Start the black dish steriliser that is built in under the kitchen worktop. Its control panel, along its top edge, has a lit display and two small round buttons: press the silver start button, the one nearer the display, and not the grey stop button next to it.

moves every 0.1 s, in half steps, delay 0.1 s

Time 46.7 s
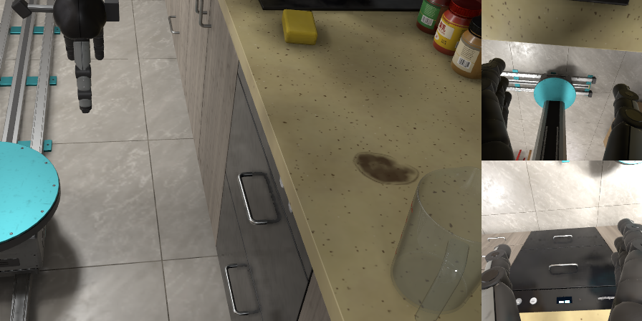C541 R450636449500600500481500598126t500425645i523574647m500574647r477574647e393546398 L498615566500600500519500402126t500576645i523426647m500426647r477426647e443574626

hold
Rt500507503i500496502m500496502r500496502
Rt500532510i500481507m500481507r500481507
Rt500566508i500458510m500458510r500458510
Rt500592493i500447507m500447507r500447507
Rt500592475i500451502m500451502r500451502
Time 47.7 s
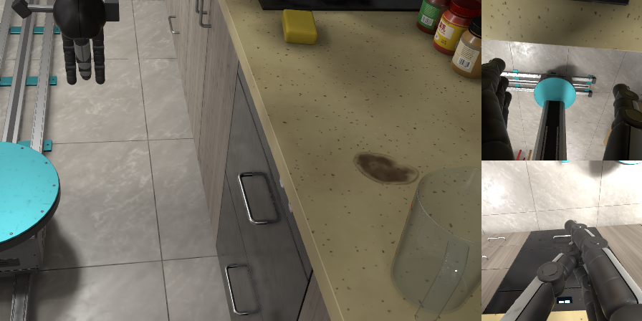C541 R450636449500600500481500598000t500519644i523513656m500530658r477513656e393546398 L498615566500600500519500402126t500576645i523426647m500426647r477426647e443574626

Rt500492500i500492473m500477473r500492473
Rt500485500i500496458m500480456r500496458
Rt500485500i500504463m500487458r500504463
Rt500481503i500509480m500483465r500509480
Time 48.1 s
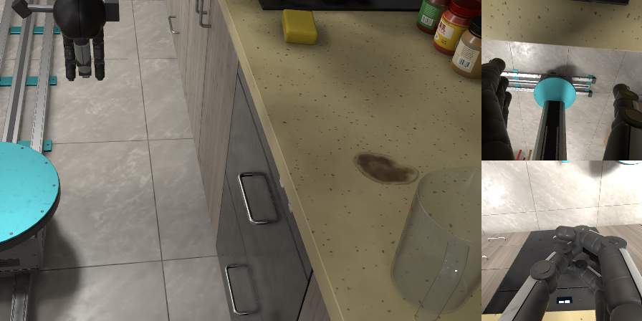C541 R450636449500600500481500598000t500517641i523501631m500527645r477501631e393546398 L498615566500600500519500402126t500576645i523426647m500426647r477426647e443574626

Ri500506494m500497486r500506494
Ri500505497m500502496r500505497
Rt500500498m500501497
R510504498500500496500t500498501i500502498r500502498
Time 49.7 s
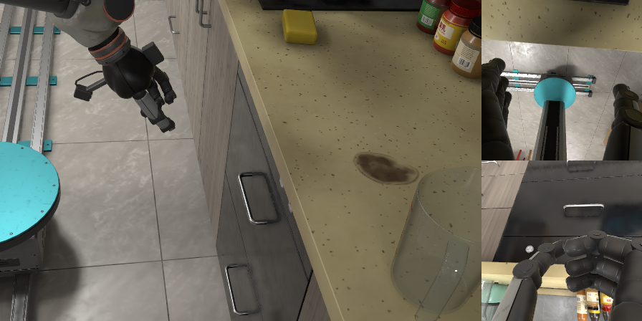C541 R487650439558582500485511598000t500500645i523511609m500512609r477511609e396564392 L498615566500600500519500402126t500576645i523426647m500426647r477426647e443574626

R568530481500500462500
R568530481500502462500
R568528481498502463500
R559522490499500470500
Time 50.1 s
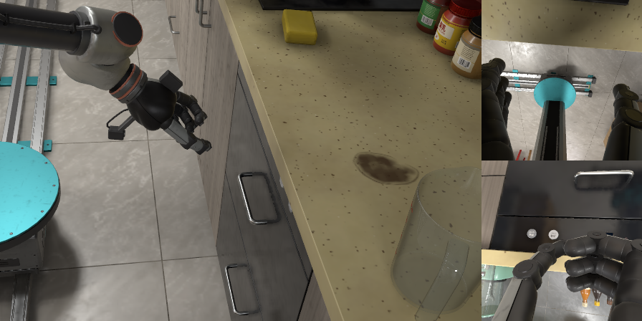C541 R502656435577563499489514598000t500500645i523511609m500512609r477511609e399578391 L498615566500600500519500402126t500576645i523426647m500426647r477426647e443574626

R539514494499500480500
R524510495500500487500
R521508497499500489500
R521508492499502489500e464598504 Le498500501
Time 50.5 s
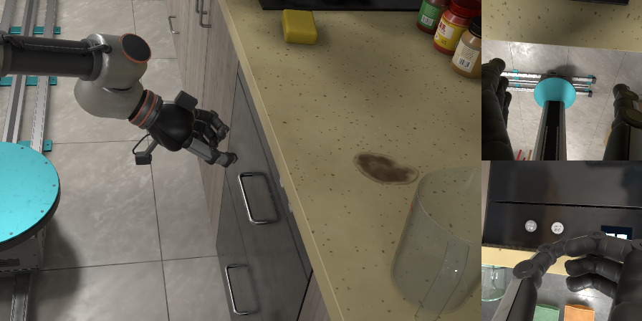C541 R511659433586551500491516598000t500500645i523511609m500512609r477511609e401588392 L498615566500600500519500402126t500576645i523426647m500426647r477426647e443574626

R521510488499502485500e448624507
R518514472499504485500e440630513
R510508471499504489500e458584514
R505500491499502494500e486532507
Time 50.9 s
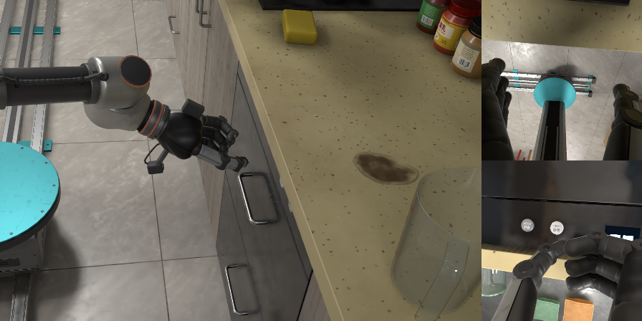C541 R516662432590543500492517598000t500500645i523511609m500512609r477511609e395607393 L498615566500600500519500402126t500576645i523426647m500426647r477426647e443574626

Re497512504
hold
hold
R525514497e513532514
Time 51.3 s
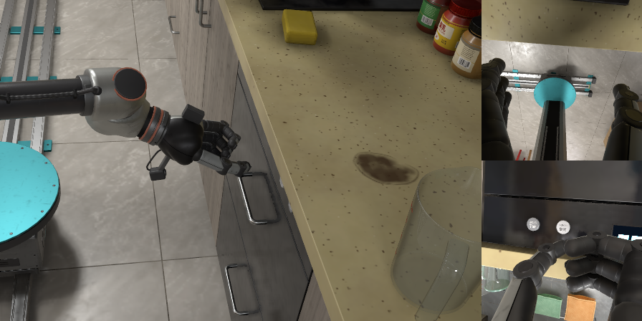C541 R517662431591541499494517598000t500500645i523511609m500512609r477511609e393612394 L498615566500600500519500402126t500576645i523426647m500426647r477426647e443574626

R549526496e525560528
R559532498e531568536
R557530499e533560537
R543518502e529538528
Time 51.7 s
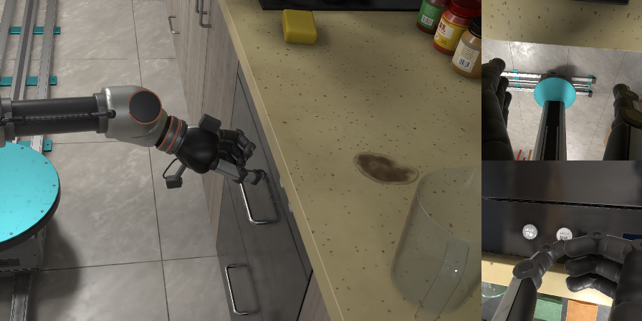C541 R526666430591541499494517598000t500500645i523511609m500512609r477511609e397622399 L498615566500600500519500402126t500576645i523426647m500426647r477426647e443574625

R526506503
R517502503
R514502502
hold
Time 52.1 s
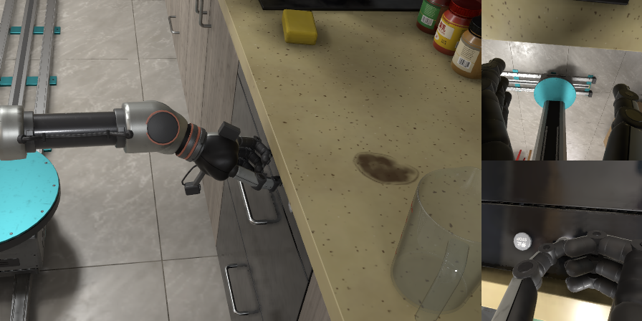C541 R532669430591541498494517598000t500501645i523511609m500512609r477511609e402627403 L498615565500600500519500402126t500576645i523426647m500426647r477426647e443574625

hold
hold
R489500501t500498502e486506498
R465498497e462510494
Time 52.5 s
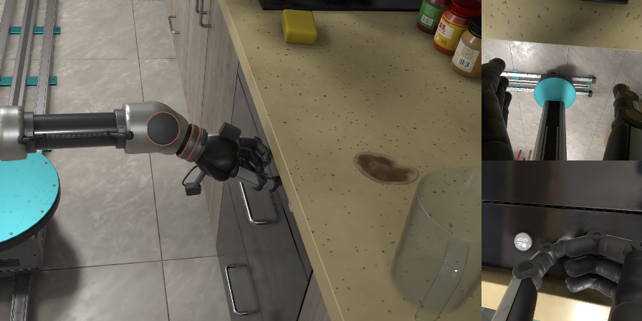C541 R532668430591541499494517598000t500501644i523511609m500512609r477511609e402627404 L497615565500600500519500402126t500576645i523426647m500426647r477426647e443574625

R433496490e429516491
R410488483e404522493
R402484480t500501499e393522498
R406482480e399506497
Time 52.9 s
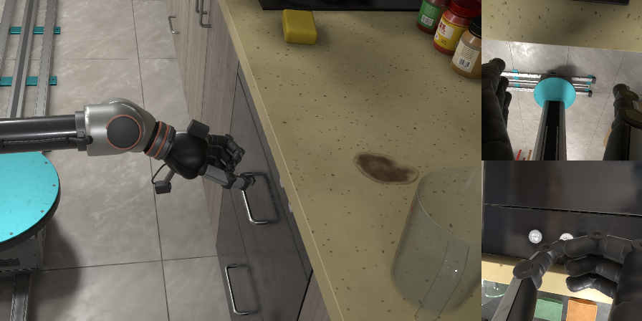C541 R517667428591541499494517598000t500499646i523511609m500512609r477511609e388630402 L498615566500600500519500402126t500576645i523426647m500426647r477426647e443574626

R426484484
R447488490
R472494493
R492498497
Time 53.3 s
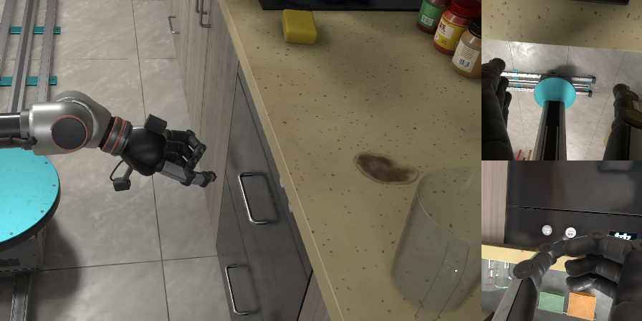C541 R502664425591541499494517598000t500500645i523511609m500512609r477511609e370630401 L498615566500600500519500402126t500576645i523426647m500426647r477426647e443574626

hold
hold
hold
hold
hold
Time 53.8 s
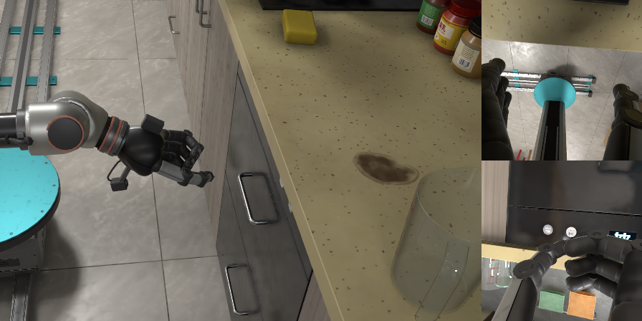C541 R502664425591541499494517598000t500500645i523511609m500512609r477511609e369630401 L498615566500600500519500402126t500576645i523426647m500426647r477426647e443574626

hold
hold
hold
hold
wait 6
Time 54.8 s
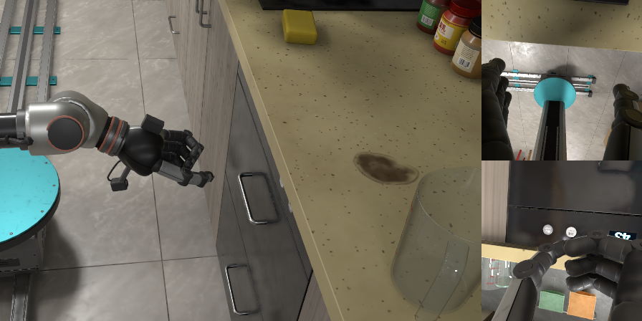C541 R502664425591541499494517598000t500500645i523511609m500512609r477511609e369630401 L498615566500600500519500402126t500576645i523426647m500426647r477426647e443574626

done
